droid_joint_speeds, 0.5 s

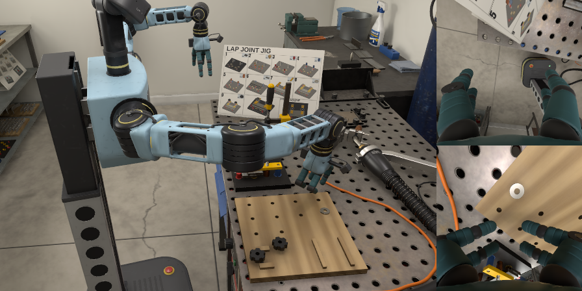R joints 102 46 -111 78 -76 79 -7, 546 -277 69, -3 6 -100, -81 -59 -1, 33, tips 19 -24 109, 19 24 109, -19 24 109, -19 -23 109. L joints 3 105 9 109 -71 96 -69, 387 417 207, 0 0 -100, 0 -100 0, 112, tips 19 66 131, 19 -66 131, -19 -66 131, -19 66 131. Torso joints 671. Base. Camera 47 -1071 777, 22 82 -53, 96 -27 -1

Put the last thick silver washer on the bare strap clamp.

[-0.07, 0.01, 0.00, -0.14, 0.00, -0.03, -0.05, 0.71, 0.000, 0.000, 0.000, 0.000, 0.000, 0.000, 0.000, 0.000, 0.000, 0.000, 0.000, 0.000, 0.00, 0.00, 0.00, 0.00, 0.00, 0.00, 0.00, 0.00, 0.000, 0.000, 0.000, 0.000, 0.000, 0.000, 0.000, 0.000, 0.000, 0.000, 0.000, 0.000, 0.000, 0.000, 0.000, 0.000]
